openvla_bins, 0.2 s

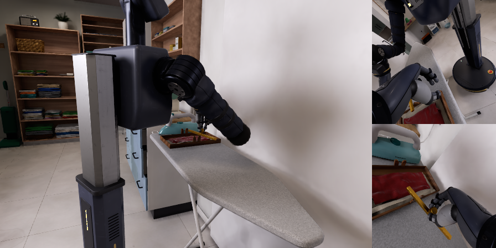R 84 29 1187, -3 97 22, 53 -17 83, 12, tips 15 33 124, 24 59 125, 5 62 125, -10 43 56, -22 42 50. L -149 -30 1181, -3 97 23, -40 -22 89, 21, tips 15 -29 124, 24 -65 125, 7 -65 125, -10 -41 66, -21 -39 60. Base. Camera 1289, 3 -97 -23

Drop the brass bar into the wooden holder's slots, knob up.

112 119 166 127 159 137 0 128 128 128 128 128 128 128 128 128 128 128 128 128 128 128 128 128 128 128 128 128 56 128 128 128 128 128 128 128 128 128 128 128 128 128 128 128 128 128 128
